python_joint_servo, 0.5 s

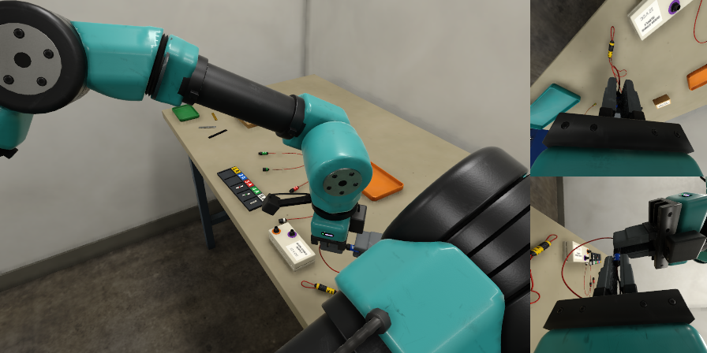R joints 21 50 77 54 102 -51, 595 -297 145, -20 98 1, -15 -4 99, 9. L joints -38 59 72 152 -56 156, 571 -253 152, 18 2 -98, 96 22 18, 11. Camera 165 -393 600, 67 45 -59, 54 -84 -4
right.servo_j([0.363, 0.875, 1.342, 0.941, 1.786, -0.897])
right.gripper.move(0.009)
left.servo_j([-0.661, 1.038, 1.265, 2.653, -0.980, 2.726])
left.gripper.move(0.011)

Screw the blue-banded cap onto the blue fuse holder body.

right.servo_j([0.368, 0.883, 1.349, 0.920, 1.775, 0.152])
right.gripper.move(0.000)
left.servo_j([-0.661, 1.037, 1.266, 2.653, -0.979, 2.726])
left.gripper.move(0.000)
